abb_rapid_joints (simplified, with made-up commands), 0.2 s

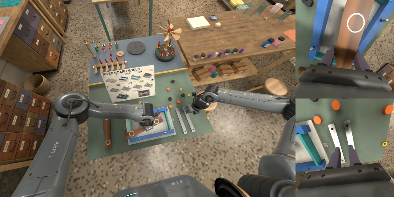R joints 81 66 -119 109 -55 -15 -51, 358 -373 953, 0 0 -100, 0 -100 0, 26. L joints 80 1 -117 99 -65 -14 -68, 320 -26 959, 0 0 -100, -97 -25 0, 57. Torso joints 598. Base. Head -12 67. Camera 217 -12 1707, 38 -8 -92, -20 -98 0
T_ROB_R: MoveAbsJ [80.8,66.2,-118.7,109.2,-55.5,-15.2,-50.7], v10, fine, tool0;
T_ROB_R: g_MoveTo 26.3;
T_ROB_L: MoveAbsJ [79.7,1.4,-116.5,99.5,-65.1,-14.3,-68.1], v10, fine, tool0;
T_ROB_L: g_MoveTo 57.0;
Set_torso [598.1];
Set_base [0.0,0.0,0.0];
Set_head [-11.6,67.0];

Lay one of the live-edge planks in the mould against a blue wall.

T_ROB_R: MoveAbsJ [80.5,66.0,-118.7,109.0,-55.2,-15.2,-50.8], v10, fine, tool0;
T_ROB_L: MoveAbsJ [79.8,-3.3,-116.9,96.4,-64.9,-12.8,-74.7], v150, fine, tool0;
T_ROB_L: g_MoveTo 47.0;
Set_torso [599.7];
Set_base [-0.1,0.1,0.0];
